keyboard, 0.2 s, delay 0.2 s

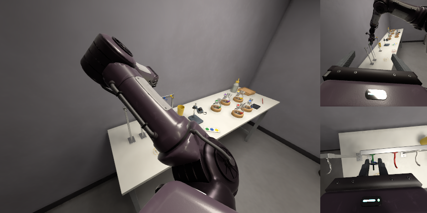R -110 433 632, -16 92 37, 88 -4 48, 25. L -365 209 52, 50 13 85, 78 36 -51, 110. Camera 746, 0 56 83, 100 0 0

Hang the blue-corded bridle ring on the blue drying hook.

R> d5 r5 s8 x6
